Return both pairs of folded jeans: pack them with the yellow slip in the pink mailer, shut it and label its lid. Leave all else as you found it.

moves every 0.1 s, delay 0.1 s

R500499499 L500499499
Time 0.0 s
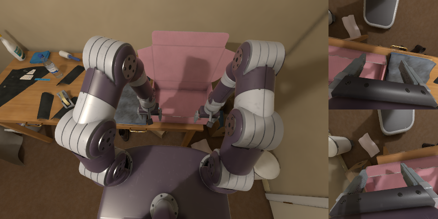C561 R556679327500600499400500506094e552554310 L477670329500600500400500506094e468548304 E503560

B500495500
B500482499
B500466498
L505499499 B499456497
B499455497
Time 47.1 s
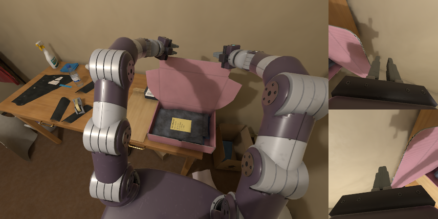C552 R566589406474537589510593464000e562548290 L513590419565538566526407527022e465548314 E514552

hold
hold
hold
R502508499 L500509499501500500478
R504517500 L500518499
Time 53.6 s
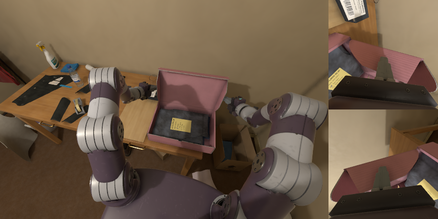C552 R590646381478537590509593464000e581568295 L484646407562538569525407528000e452568327 E514552

hold
hold
R501499499 L499499500
R503499498 L498499500
hold
hold
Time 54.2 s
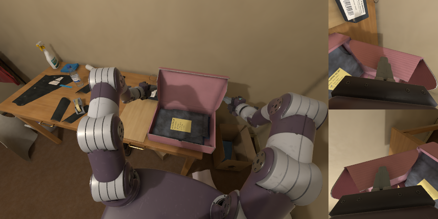C552 R590646381478537590509593464000e581568295 L484646407562538569525407528000e452568327 E514552

hold
hold
hold
R501495502496503506540 L500494502494498496540
R503491505492505512540 L499490506488495493540
R503488506490506515540 L499489507485493491540
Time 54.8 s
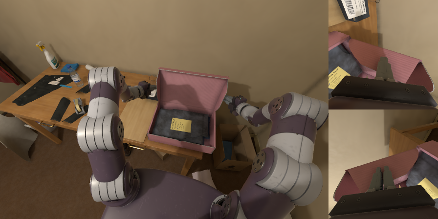C552 R591645382478539589503592460025e581567295 L483645408562539568521408534013e452567327 E514552

R503489506490507515540 L500489507484493491540
R503489506490507515540 L501489507484493491540
R502489506490506515516 L501489508485494491526
R502490506489505515500 L501490508485495491500
R502491507490503514500 L501491508485496492500
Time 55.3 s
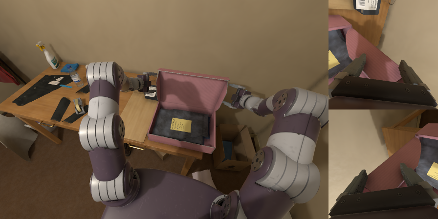C552 R593639385476548584473580446094e580563294 L483639413561548563502420560094e452563327 E514552

R503494508490500514500 L501494508485499492500
R503497508490497514500 L501497509485503492500
R503500508490494514500 L502500509485506492500
R501500508490492512500 L502500508486508493500
R498501505492489507500 L504500504490510496500
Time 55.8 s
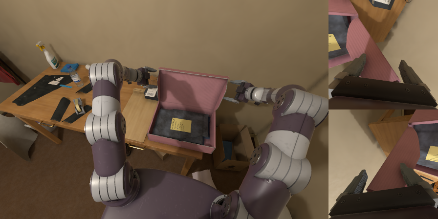C552 R595638390460555573459560432094e585567298 L484638418570556545496440580094e450567332 E514552

R494500502495487503500 L507501500495513499500
R491500500498485500500 L509501497499516501500
R489501500500483497500 L510500495501517503500
R489502501500482496500 L511501495501518503500
R490501500500483497500 L510501495501517503500
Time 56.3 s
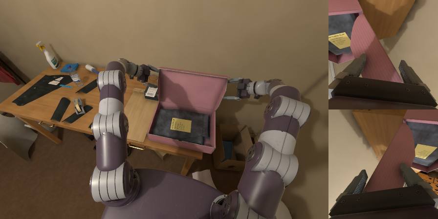C552 R591639391442560555479554418094e589580304 L488639417577560521520446582094e450580340 E514552

R493501499500489498500 L506501497501511502500
L503499498
R497498498501500501500
R498498498
hold
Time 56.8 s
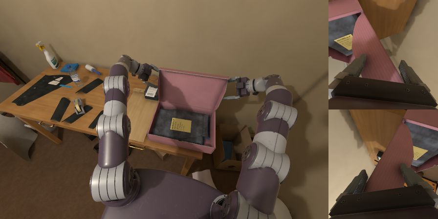C552 R589639391437562546491554416094e589590307 L489639416577562511532447578094e451588343 E514552

hold
R496503490507498498482 L499504488507502498482
R492507480514496496500 L497508477514504498500
R490508472517496494500 L495508469518505498500
R491510471516495494500 L495508469518505499500
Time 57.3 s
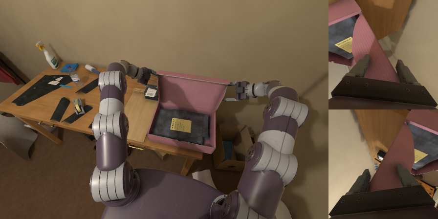C552 R587642386437559551497564423076e589582304 L488642411579559516534436569076e449581339 E514552

R491511473516495493500 L496511471517505499500
R490513474515494493500 L498513471516506500500
R490515472513493493500 L498516469515507501500
R490517470512493492500 L498517467514508503500
R490519470511493491500 L498520467513508504500
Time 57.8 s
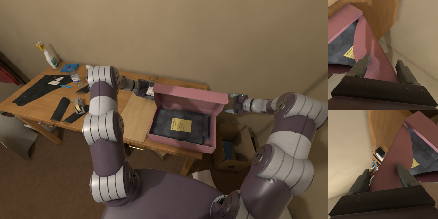C552 R583648372438552559515581444076e588571297 L486648396582551524539418543076e447571333 E514552

R490521470510493492500 L498522468512508504500
R491524472508493493500 L498525469510508503500
R491526474507494493500 L498527471509507503500
R492527475506494494500 L498529474508506503500
R493529476506495495500 L497530475508505503500
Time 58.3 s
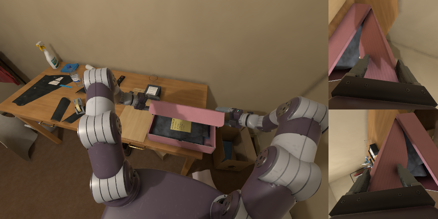C552 R577661358439552560533585460076e590572295 L484660381583551523547414520076e444572331 E514552

R493531478505496496500 L498531477507504502500
R494529481504497496500 L498530479505504502500
R496519488 L499520486503502501500
R499507495501499499500
hold
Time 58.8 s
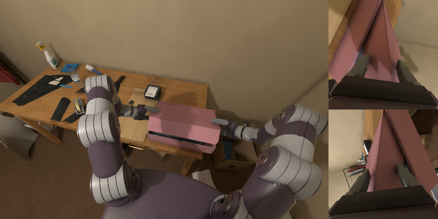C552 R575673350438552560541586468076e593580295 L483673373583551524550414509076e441580332 E514552

hold
R502486481497506500518 L497501497498500501500
R504475463495511499500 L493502497496499502500
R500472453495513498500 L490502497496498504500
R495478452495514498500 L491503498496498505500
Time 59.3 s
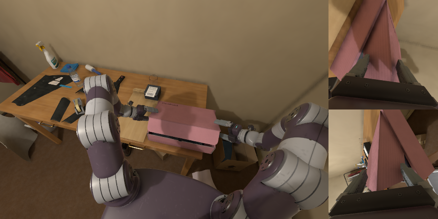C552 R575667340445555563538583461094e592572289 L481674372581554523552416513076e440579332 E514552

R489483452495515499500e490469471 L492503500497499506500e501498499
R484486454496514499500 L493503500498500506500
R477490464496512499500 L494503500498500506500
R469493478497509499500 L496503499498500506500
R460496496498505500500 L497503499499500505500
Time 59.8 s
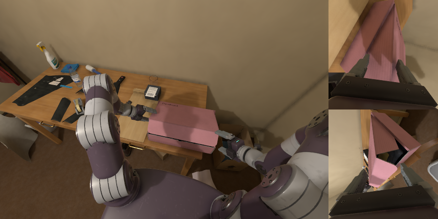C552 R567660320464561571528579446094e585557275 L477676372575563521560422517076e441578332 E514552

R453498511 L499503499499500504500
R450499519 L500502499499500503500
R449499520 L500501498499500503500
R453503521 L500501498
R458508521 L501501498500500502500
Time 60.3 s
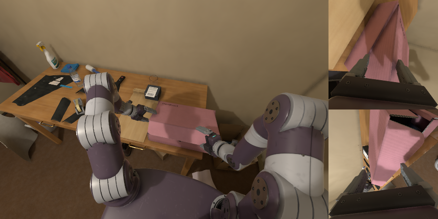C552 R542660327466562571527579444094e564555283 L477677372571567520565426519076e443576331 E514552

R469514520 L501503498
R481518519 L501504497
R493519519 L501505497
R500519518 L500506497
R503519514 L500508496
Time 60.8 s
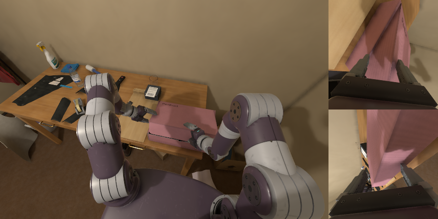C552 R531669338465562571527579444094e551563293 L477679371571568520565427519076e443577332 E514552

R503519510 L500510496
R502519504 L499513495
R501519499501500499500 L499515495
R500515495 L499516496
R499509493 L499516496
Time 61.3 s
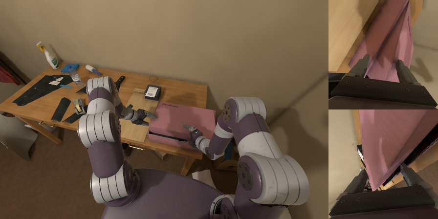C552 R532679341465562571527579444094e552574300 L477686369571568520565426518076e442582333 E514552

R500501489 L500517496
R503494485 L500517497
R509489478 L500518497
R516487472 L500519498
R526486473 L500517498
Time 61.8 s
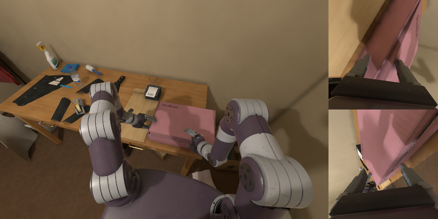C552 R534678333466562571527579445094e553575299 L477695368571567520565426518076e441589335 E514552

R535487475 L501515499
R541488477 L501515500
R540489479 L501513500
R525493486 L501509500
R509497495 L500506499
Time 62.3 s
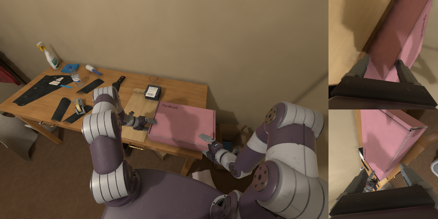C552 R552672321466561571527579445094e574569289 L476701369572567520564425517077e440596337 E514552

hold
hold
hold
hold
R505496516497493499460 L491492500
R509493533495485497460 L482480501498498502500
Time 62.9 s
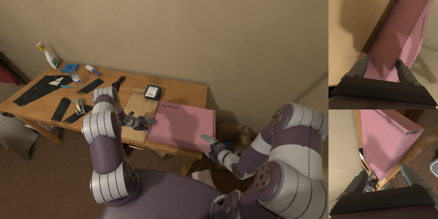C552 R552671321466561571527579445094e577568287 L476701369572566521564425517078e440597337 E514552

R511493540494482496460 L480473507500495499500
R510495541495483496460 L485474509502492495500
R507499543496483496460 L488477511504489493500
R504503546496483496481 L490480513505486491500
R501506549497484496500e499508517 L490481515506485490500e490497497
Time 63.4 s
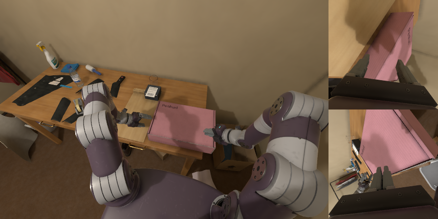C552 R558670341452570553548571449007e576563293 L468690372572562530558422523076e434589333 E514552

R500508550497485496500 L490482516506485491500
R499509551498484497500 L491485518506485491500
R499508547498485497500 L493487522506485491500
R499505529499491498500 L495493526506484492500
R500501510 L497497530506484494500
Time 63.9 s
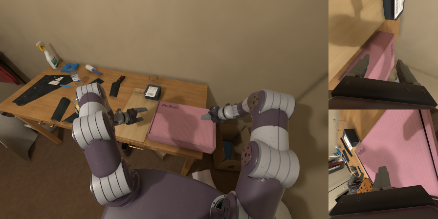C552 R559673367444576532566565461000e575576307 L464681381570546555537411528076e431588331 E514552

L498502533507483495500
L500506537507483495500
L502509540507483496500
L503511542507482496500
L503511542507482496500
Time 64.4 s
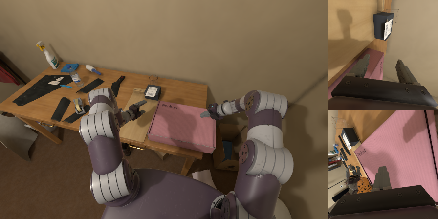C552 R559674370444577531567564463000e574578309 L463683401554532578519405525076e437599336 E514552

L502511541507482497500
L502511541507482497500
L502511537506483497500
L502506523504489498500
L501501507501495499500
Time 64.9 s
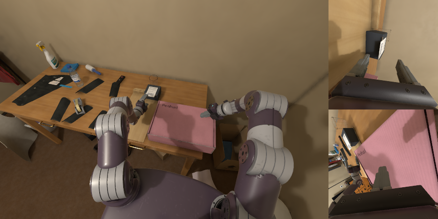C552 R559674370444577531567564463000e574578308 L464689423529519594506402518076e450616340 E514552

hold
hold
hold
hold
L501500500
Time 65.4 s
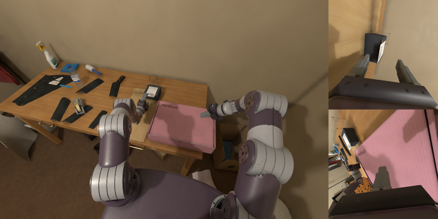C552 R559674370444577531567564463000e574578308 L464690425525518595504402517076e452617340 E514552

hold
hold
hold
L504505507501500500460
L507512515501500500460
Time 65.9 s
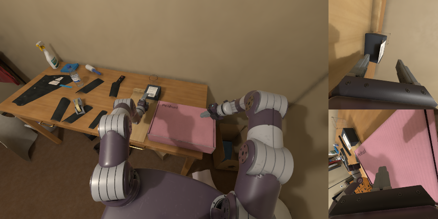C552 R559674370444577531567564463000e574578308 L464690425525518595504402517073e452617340 E514552

L509514519500500500472
L508510519
L507506519
L506504517
L504501510
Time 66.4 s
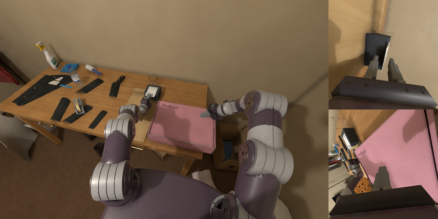C552 R559674370444577531567564463000e574578308 L468696436526517595504401516030e455629340 E514552

L501499503
hold
hold
L501499499500500500470
hold
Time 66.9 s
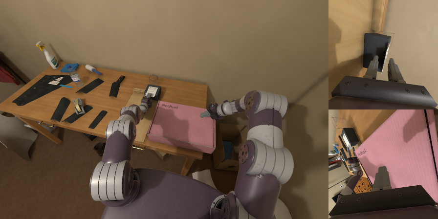C552 R559674370444577531567564463000e574578308 L469697438525517595504402517030e456632340 E514552

hold
hold
L500505497
L499498496
L499489494
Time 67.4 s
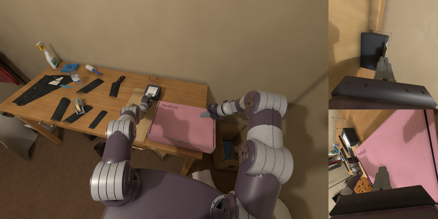C552 R559674370444577531567564463000e574578309 L469695439525515595504401515000e456632340 E514552

L499481488497500500500
L498475482
L498475478497500501500
L499476475496500501500
L502477473496500501500
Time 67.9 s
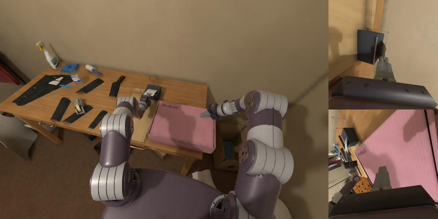C552 R559674370444577531567564463000e574578308 L468685430525521595505402520000e455615341 E514552

L505477470496501501500
L511476466495501502500
L517475463494500502500
L522476461493500502500
L525477461493500501500
